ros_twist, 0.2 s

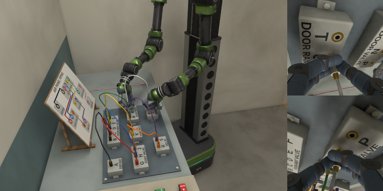R 541 162 72, 12 51 -85, -96 -15 -23, 0, tips 0 -9 144, 12 -2 143, -12 14 147. L 428 212 69, 16 -51 -85, 95 -16 28, 0, tips 0 10 145, 12 2 143, -12 -13 147. Base. Camera 901 1154 822, -36 -76 -54, -89 46 -6

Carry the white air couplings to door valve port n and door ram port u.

right_twist: {linear: {x: 0.000, y: 0.009, z: -0.007}, angular: {x: 0.00, y: 0.00, z: 0.00}}
right_gripper: {position: 0.000}
right_thumb: {thumb_x: 0.000, thumb_y: 0.026, thumb_z: -0.016}
right_index: {index_x: 0.000, index_y: -0.018, index_z: -0.010}
right_middle: {middle_x: 0.000, middle_y: -0.021, middle_z: -0.011}
left_twist: {linear: {x: 0.004, y: -0.011, z: -0.005}, angular: {x: 0.00, y: 0.00, z: 0.00}}
left_gripper: {position: 0.000}
left_thumb: {thumb_x: 0.000, thumb_y: -0.026, thumb_z: -0.015}
left_index: {index_x: 0.000, index_y: 0.022, index_z: -0.010}
left_middle: {middle_x: 0.000, middle_y: 0.017, middle_z: -0.012}
cmd_vel: {linear: {x: 0.000, y: 0.000}, angular: {z: 0.00}}
